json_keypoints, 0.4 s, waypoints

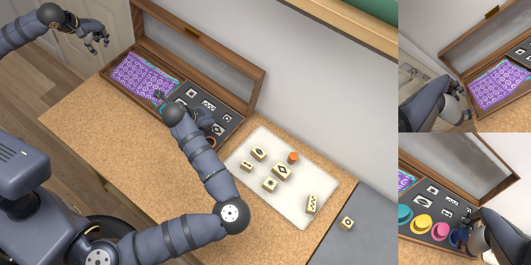R 567 -160 72, 0 0 -100, 96 -26 0, 24, tips 15 26 124, 25 64 125, 6 66 125, -10 42 56, -22 41 51. L 589 273 168, -1 -9 -100, -100 9 0, 19, tips 15 -23 124, 15 -70 126, 6 -43 74, -10 -41 66, -21 -39 60. Base. Camera 55 -492 1081, 43 27 -86, 57 -82 2
{"right": {"points": [567.3, -160.4, 192.4, 545.9, -154.6, 72.4, 588.0, -166.0, 72.3], "thumb": [14.9, 26.4, 124.4], "index": [24.9, 64.0, 125.5], "middle": [5.9, 66.1, 125.3], "ring": [-10.0, 42.1, 56.3], "little": [-21.8, 41.2, 51.0]}, "left": {"points": [589.4, 283.7, 287.1, 569.4, 275.0, 167.5, 608.0, 271.7, 167.6], "thumb": [14.7, -22.9, 124.4], "index": [15.0, -70.3, 125.6], "middle": [6.2, -43.2, 74.2], "ring": [-10.2, -40.6, 66.0], "little": [-21.1, -39.4, 59.5]}, "base": [0.0, 0.0, 0.000]}

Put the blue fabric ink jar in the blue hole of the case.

{"right": {"points": [566.7, -160.2, 182.6, 552.2, -156.2, 62.7, 580.4, -163.9, 62.6], "thumb": [16.9, 44.3, 119.3], "index": [22.1, 53.7, 122.1], "middle": [6.3, 57.6, 122.2], "ring": [-10.5, 41.5, 56.9], "little": [-21.1, 40.4, 51.6]}, "left": {"points": [589.3, 283.9, 287.1, 569.5, 275.2, 167.5, 607.7, 271.8, 167.6], "thumb": [14.6, -23.6, 124.5], "index": [14.8, -70.1, 125.6], "middle": [6.1, -43.3, 74.0], "ring": [-10.3, -40.6, 66.2], "little": [-21.4, -39.1, 59.3]}, "base": [0.1, 0.0, 0.000]}
